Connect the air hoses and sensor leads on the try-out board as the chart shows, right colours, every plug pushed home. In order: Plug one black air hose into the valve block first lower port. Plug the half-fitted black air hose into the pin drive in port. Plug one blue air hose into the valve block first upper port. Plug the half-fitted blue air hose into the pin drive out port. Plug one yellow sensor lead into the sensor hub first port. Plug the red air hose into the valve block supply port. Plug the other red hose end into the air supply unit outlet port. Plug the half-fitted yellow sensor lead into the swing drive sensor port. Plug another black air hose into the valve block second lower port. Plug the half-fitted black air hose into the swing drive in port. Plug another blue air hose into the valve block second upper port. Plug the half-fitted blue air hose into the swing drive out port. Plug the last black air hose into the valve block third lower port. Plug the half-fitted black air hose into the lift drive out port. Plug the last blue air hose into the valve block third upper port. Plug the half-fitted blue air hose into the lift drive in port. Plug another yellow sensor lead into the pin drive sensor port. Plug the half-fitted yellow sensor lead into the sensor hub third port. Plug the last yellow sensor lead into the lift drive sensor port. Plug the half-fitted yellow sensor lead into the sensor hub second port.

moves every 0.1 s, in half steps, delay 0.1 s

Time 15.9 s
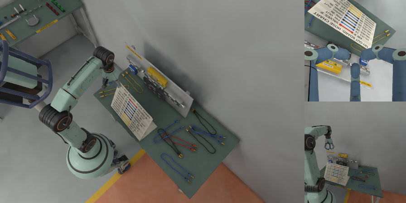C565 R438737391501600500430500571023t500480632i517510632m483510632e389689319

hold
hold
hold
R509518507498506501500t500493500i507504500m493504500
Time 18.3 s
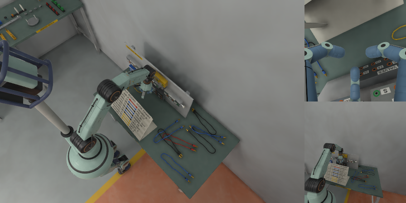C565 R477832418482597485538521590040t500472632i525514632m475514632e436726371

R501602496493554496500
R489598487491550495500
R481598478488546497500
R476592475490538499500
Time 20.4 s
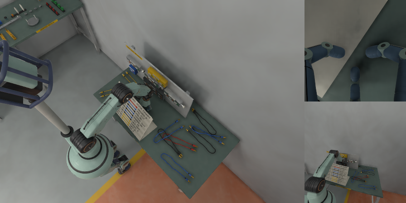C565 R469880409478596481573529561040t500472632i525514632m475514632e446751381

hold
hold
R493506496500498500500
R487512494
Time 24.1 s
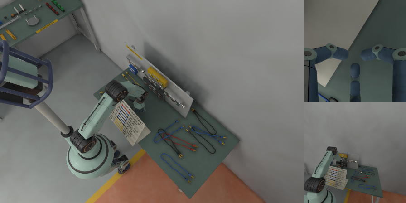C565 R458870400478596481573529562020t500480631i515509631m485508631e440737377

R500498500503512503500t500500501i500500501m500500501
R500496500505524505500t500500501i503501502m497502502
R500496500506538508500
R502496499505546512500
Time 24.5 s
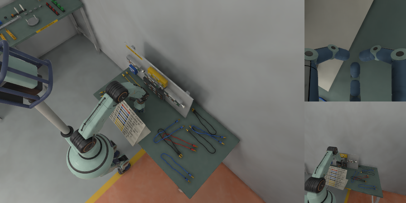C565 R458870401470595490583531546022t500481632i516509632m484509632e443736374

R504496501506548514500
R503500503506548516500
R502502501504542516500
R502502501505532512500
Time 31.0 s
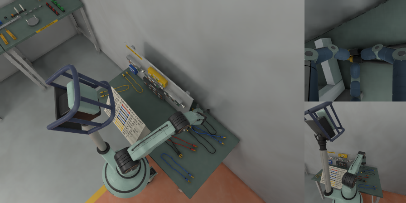C565 R585875400509582557487557419023t500481632i517509632m483510632e530757335

hold
R494508492
R489514487500498500500
R492518492
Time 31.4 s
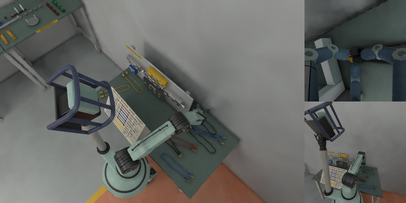C565 R584876398509582557487558419023t500481632i517509632m483510632e531757334

R499518498
R500516500
R500514500
R500510500500496500500
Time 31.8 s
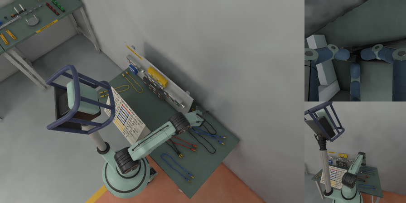C565 R583880398509582557488558419023t500481632i517509632m483510632e531760335

R500504500500490500500
R499502502500476500500
R499502502500462500500i500501500
R498504499500456500500
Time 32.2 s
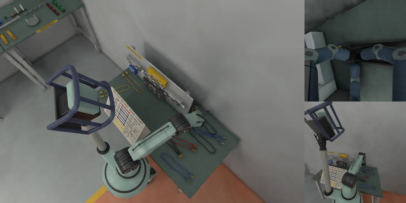C565 R583880398502582557498557418023t500481632i517509632m483509632e533763334

R499504498500456500500
R498504499500456500500i500501501
R498504499499456502500
R500504500499456502500i500501501
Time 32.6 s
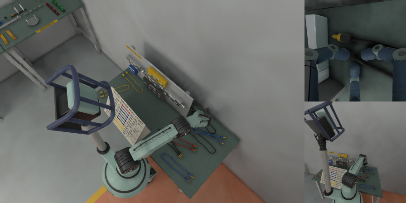C565 R582880398483582555525557422022t500481632i517510632m483509632e535772332

R499504502500458500500
R498504501502474501500
R498504501501488502500
Rm501502501
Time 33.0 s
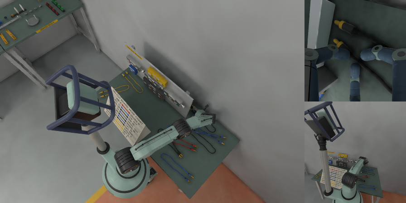C565 R582880397471582549543557430022t500481632i516510632m483509632e536780332

Ri501500501
R497504503i502501501
R493504509
R488502513
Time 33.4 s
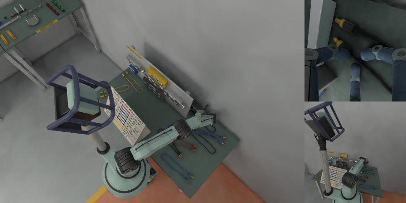C565 R582880397470582549543557430022t500481632i516510632m484510633e536780332

R485502517i501500501
R485502517
R491502510m499501500
hold
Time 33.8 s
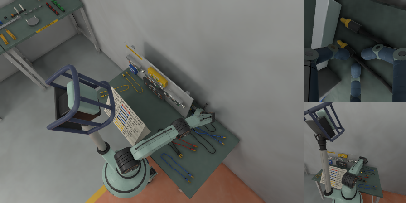C565 R579880400470582549543557430023t500481632i518510633m484510633e535779334

R499502502m499500500
hold
R499504502m499500500
R497508503m499500500
R494514507500498500500m499500500
R494514507i500501500
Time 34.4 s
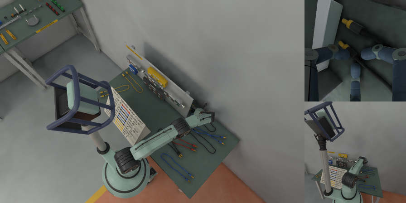C565 R579880400470582549544557430022t500481632i517509633m483509632e535780334

Rt500505500i496498500m503498501
hold
Rm504499501
Rt500499500i495499500m505499500
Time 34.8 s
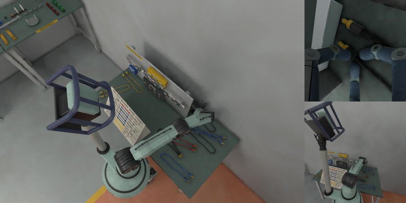C565 R579880401470582548544557430015t500485632i514507632m485507632e535780334

Ri495499500m505499500
Rt500498501i495499500m505499500
Ri495499500m505499500
Ri495499500m505499500
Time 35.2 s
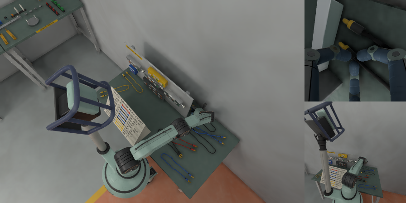C565 R579881401470582548544557430011t500483632i511504632m489505632e535780334

Ri495499500m500502500
Rt500501500i497500498m503500498
Rt500504499i494499496m506499496
R497510503
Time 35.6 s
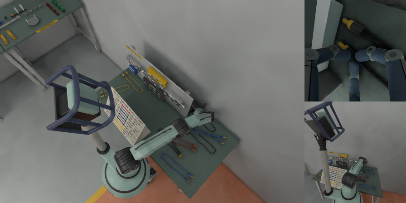C565 R579881401470582548544557431010t500483632i509504633m489504632e535780334

R497506503
R497498503
R497490503
R499482502m506498497
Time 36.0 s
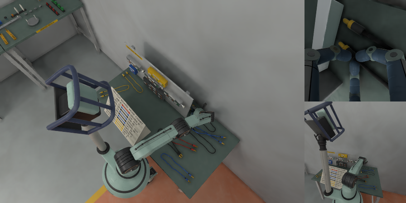C565 R578880401470582548544557430008t500485631i509504633m490505632e535779335

R500474500t500502499i494498496m506498497
R501470498i493497496m507497496
R500474500t500502499i492497495m508497496
Rt500503499m509497495
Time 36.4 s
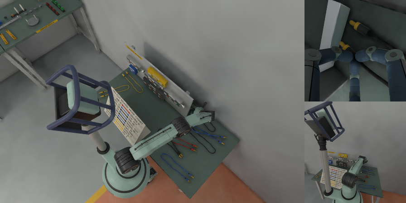C565 R578875401470582549544557431007t500487631i509503633m490504633e534774334

hold
Ri491497494
Rm509497494
hold
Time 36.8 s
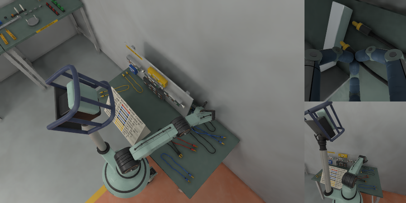C565 R578874401470582549543557431005t500488630i509503633m490504633e534774334

R505490495t500504498i488495491m512495492
R511470489501502502500t500505498i487495491m513495491
R517446482503504505500
R521426475503504505500t500503499i486495491m513496491
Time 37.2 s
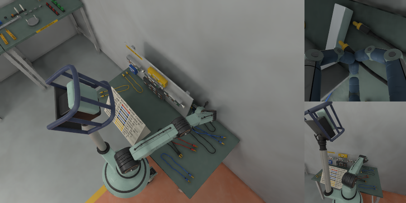C565 R580868399469581550541559430002t500491629i509502633m491502633e535770332

R527412470503506505500t500503499
R528406466503506505500m514496491
R526404466503506505500i486495490
R529402464505506505500
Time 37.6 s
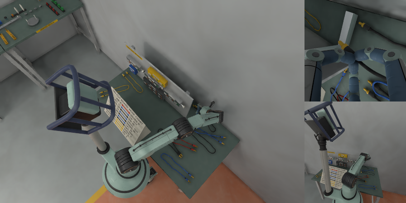C565 R587845391469578554535562430002t500491629i509501634m491502633e535758326

R526404466505506504500t500504498m514495490
R529402464503506503500
R524404465503508503500i485495489
R522402465504508501500
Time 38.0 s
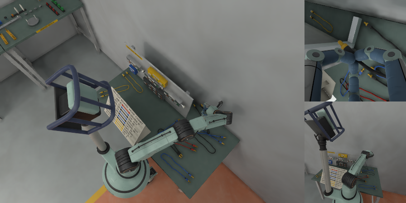C565 R592826385470576558531565430002t500491629i509501634m491502634e535747319

R515400467504510501500
R509398467501512502500
R502400469499516504500
R493400471497520503500
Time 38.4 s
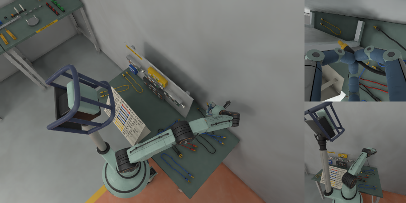C565 R595804378475575561523566429002t500491629i509501634m491502634e530734313

R485402473495522503500
R478400473495524505500
R471402476495526505500
R469406477495526503500
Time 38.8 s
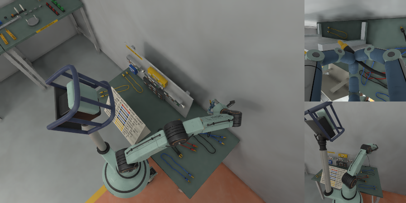C565 R591782372485576563508564424002t500491629i509501634m491502634e518718309

R470406475496526501500
R468406474498526501500
R468404474498526499500
R469406477498526499500
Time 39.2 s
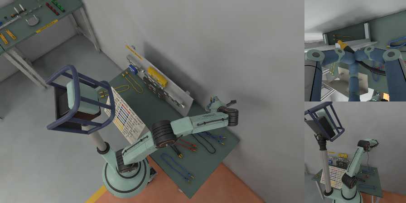C565 R584759366499577563490563423002t500491629i509501634m491502634e502704304

R469408477501526498500
R470406475501526496500
R469410477502526494500
R470414479504524495500
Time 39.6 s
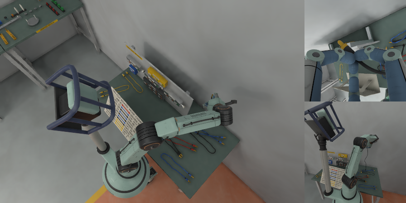C565 R579741361513576563478564427002t500491629i509501634m491502634e486695299

R472422480504520495500
R478438482503516497500
R483454487503514497500
R488468492502510499500
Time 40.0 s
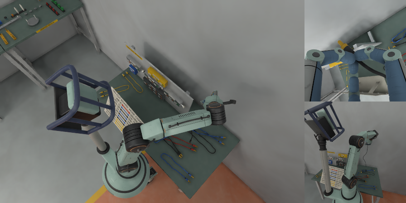C565 R573726357525574563471568432002t500491629i509501634m491502634e475692296

R491480495
R497492497
hold
hold
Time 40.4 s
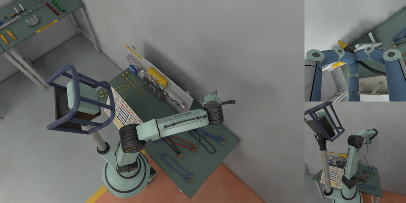C565 R573724357525574563470568433002t500491629i509501634m491502634e473691296

hold
hold
hold
hold
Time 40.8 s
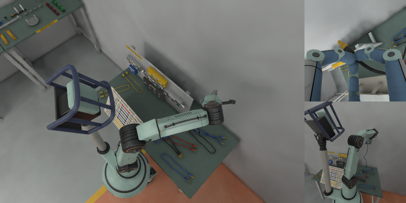C565 R573724357525574563470568433002t500491629i509501634m491502634e473691296

B499503500
B498508500
B496513500
B495518500
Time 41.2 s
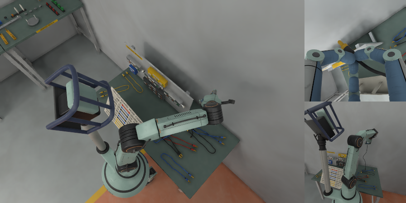C565 R570725358525574563470568433002t500491629i509501634m491502634e470691297

B493523500
B492528500
B491531500
R498498501501502498500 B490534499
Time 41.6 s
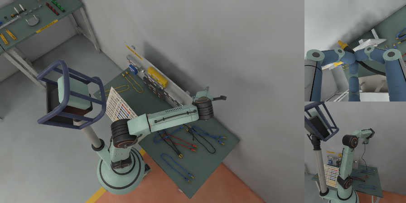C565 R558724365525574563470568433002t500491629i509501634m491502634e460691303

B490535499
R498500499500500500500 B490536500
B490536500
B490534500
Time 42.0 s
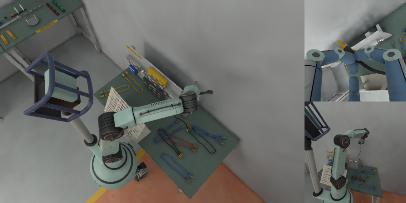C565 R546724372526573563470568433002t500491629i509501634m491502634e446691311

B490533500
B491530500
B492527500
R502500501 B494522500
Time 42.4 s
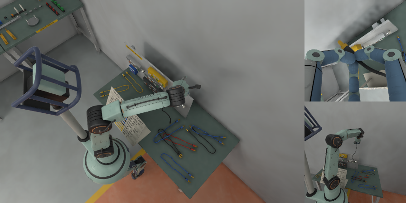C565 R532724380526573563470568433002t500491629i509501634m491502634e433691318

B495518499
B496513499
B498507500
hold
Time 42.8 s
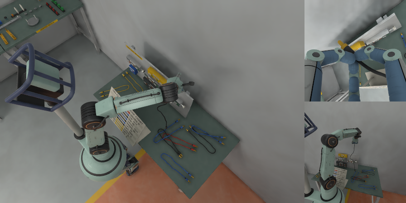C565 R528724383526573563470568433002t500491629i509501634m491502634e428691321

hold
hold
hold
hold
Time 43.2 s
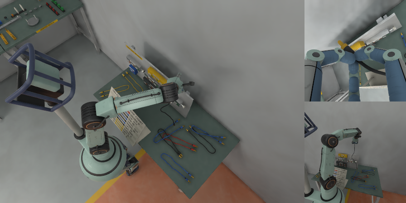C565 R528724382526573563469568433002t500491629i509501634m491502634e428691321

hold
R492510506503512503500
R484522514508524508500
R469534521512534509500
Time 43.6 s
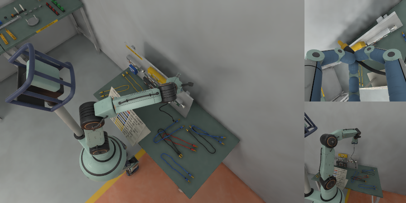C565 R526728384530572563459569441002t500491629i509501634m491502634e425690321

R461542522515542512500
R455550519521548516500
R453560514524548517500
R451574512525546521500
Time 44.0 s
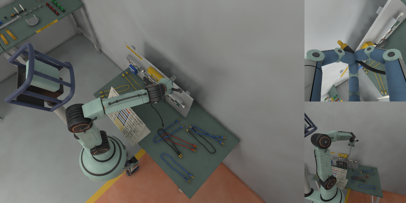C565 R518737388543567561438571466002t500492629i509501634m491502634e411689316

R452584508522542525500
R461594508515534527500
R469604508509524527500
R476606510505514528500
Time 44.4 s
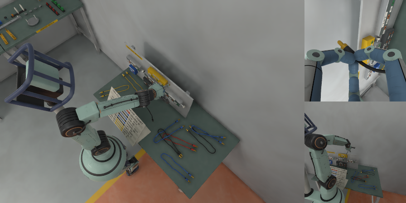C565 R509758390545567558420560494002t500492629i509501634m491502634e407689314

R478608511498510529500
R478606513495504528500
R477606516493500527500
R473604522493498527500
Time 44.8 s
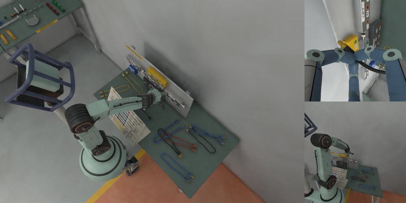C565 R503784393531578554408539496002t500491629i509501634m491502634e418689320

R467598528492494523500
R461592537490490520500
R454586546489484516500
R449582550489476511500
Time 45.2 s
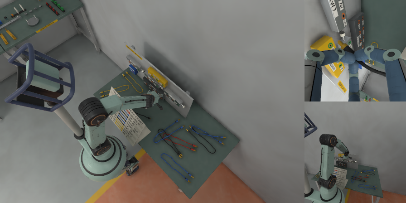C565 R495802400517585550405527487002t500491629i509501634m491502634e430693329

R446578554488468507500
R447574558489458501500
R451574557493450494500
R461570552499446489500
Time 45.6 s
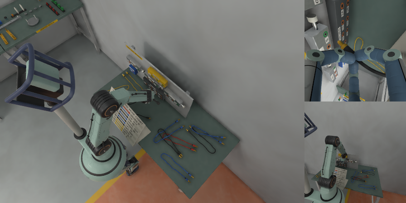C565 R483819413502589546413524457002t500492629i509501634m491502634e440699342

R469568545504444486500
R478566542510450486500
R483568539513458489500
R484568537516470494500
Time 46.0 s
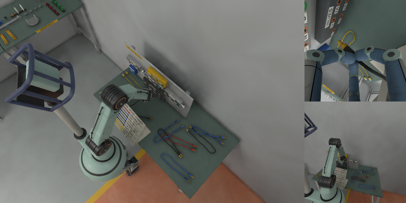C565 R477835422492587549437533430002t500492629i509501634m491502634e448708354

R485568539520482501500
R487568540525498509500
R489566541527512514500
R491562541531522517500
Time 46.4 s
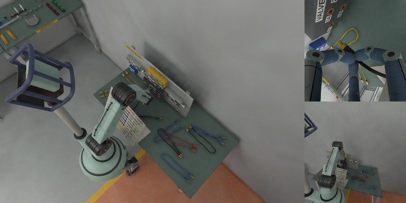C565 R473850431485578561438541433002t500492629i509501634m491502634e458722365

R497558541532532519500
R505550535532536519500
R512544526531538517500
R516538517527536514500
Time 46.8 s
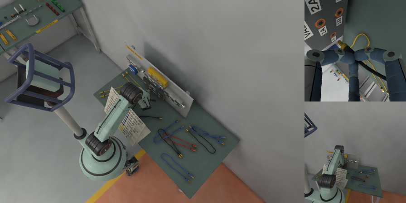C565 R473861439493560579419542460002t500491629i509501634m491502634e464738374

R518530509523532508500
R518522503517526505500
R515516500512520501500
R511512499510514501500
